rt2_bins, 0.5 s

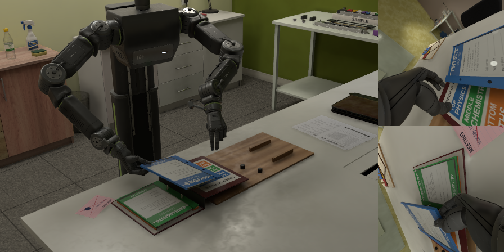R 581 -274 107, 71 70 11, 30 -15 -94, 1, tips 13 33 104, 18 48 105, 4 46 105, -11 43 101, -23 44 92. L 647 -45 146, 8 -3 -100, -91 40 -9, 34, tips 12 -16 104, 20 -63 106, 5 -63 105, -8 -34 56, -18 -33 50. Base. Camera 1946 -905 920, -79 46 -41, 52 85 -3

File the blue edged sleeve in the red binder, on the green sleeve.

0 128 128 128 128 128 128 255 128 128 128 128 128 129 129 127 127 128 128 128 128 128 128 128 128 128 128 128 128 146 128 128 128 128 128 128 128 128 128 128 128 128 128 128 128 146 73 121
